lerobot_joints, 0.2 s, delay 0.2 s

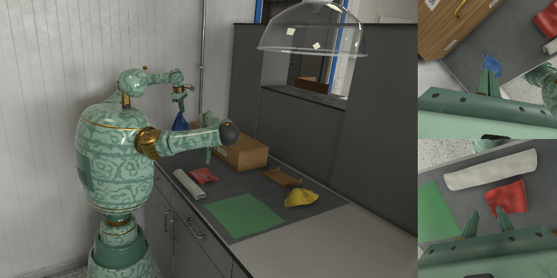R joints 126 56 -110 130 -106 100 -128, 371 -227 1042, -1 0 -100, 23 97 0, 39. L joints 127 34 -93 94 -112 115 -41, 510 150 1190, 20 -4 -98, -88 -45 -16, 1. Torso joints 317. Base. Camera -532 -1219 1644, 64 69 -34, 74 -67 5
{"right_j1.pos": 125.7, "right_j2.pos": 56.3, "right_j3.pos": -110.5, "right_j4.pos": 129.5, "right_j5.pos": -106.4, "right_j6.pos": 100.0, "right_j7.pos": -127.8, "right_grip.pos": 36, "left_j1.pos": 126.6, "left_j2.pos": 33.9, "left_j3.pos": -93.2, "left_j4.pos": 93.8, "left_j5.pos": -112.4, "left_j6.pos": 114.6, "left_j7.pos": -41.1, "left_grip.pos": 1, "t1.pos": 316.8, "forward.pos": 0.0, "left.pos": 0.0, "turn_left.pos": 0.0}

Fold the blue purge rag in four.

{"right_j1.pos": 125.7, "right_j2.pos": 56.4, "right_j3.pos": -110.5, "right_j4.pos": 129.5, "right_j5.pos": -106.4, "right_j6.pos": 100.0, "right_j7.pos": -127.8, "right_grip.pos": 36, "left_j1.pos": 131.9, "left_j2.pos": 29.7, "left_j3.pos": -92.3, "left_j4.pos": 89.2, "left_j5.pos": -111.1, "left_j6.pos": 115.3, "left_j7.pos": -51.7, "left_grip.pos": 0, "t1.pos": 316.9, "forward.pos": 0.0, "left.pos": 0.1, "turn_left.pos": 0.0}
